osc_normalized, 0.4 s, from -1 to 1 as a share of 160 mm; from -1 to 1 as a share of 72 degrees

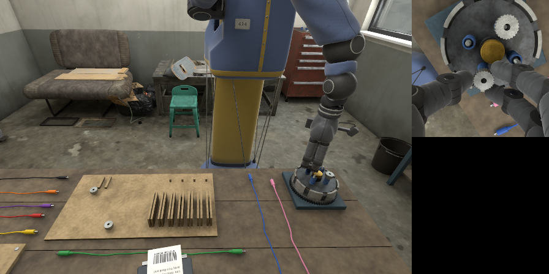R 683 153 115, 1 1 -100, 88 -48 1, 16, tips 0 -20 177, 15 21 178, -15 16 179. Base. Camera 1229 -190 579, -82 -1 -57, -2 100 1

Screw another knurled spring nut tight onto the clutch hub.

[0.010, 0.014, -0.001, 0.005, 0.004, -0.610, 1.00, 0.000, 0.046, -0.017, 0.000, -0.032, -0.009, 0.000, -0.025, -0.014, 0.000, 0.000, 0.000]
